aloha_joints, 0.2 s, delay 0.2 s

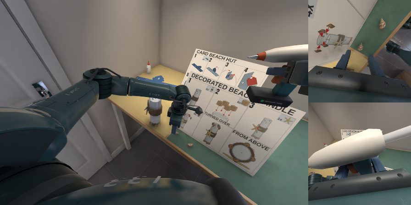R joints 62 43 -41 125 39 -82 -136, 539 -154 392, 87 23 -44, 26 -96 0, 55. L joints 75 26 -95 86 -103 78 -24, 480 103 52, -1 1 -100, -100 -8 1, 50. Torso joints 473. Base. Camera 104 36 566, 65 32 -69, 44 -90 0
[1.306, 0.461, -1.666, 1.504, -1.796, 1.354, -0.411, 0.46, 1.084, 0.754, -0.711, 2.179, 0.678, -1.422, -2.374, 0.50, 0.473, 0.000, 0.000, 0.000]

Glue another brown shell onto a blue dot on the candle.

[1.283, 0.454, -1.676, 1.484, -1.816, 1.327, -0.415, 0.46, 1.085, 0.754, -0.710, 2.181, 0.679, -1.424, -2.373, 0.48, 0.473, 0.000, 0.000, 0.000]
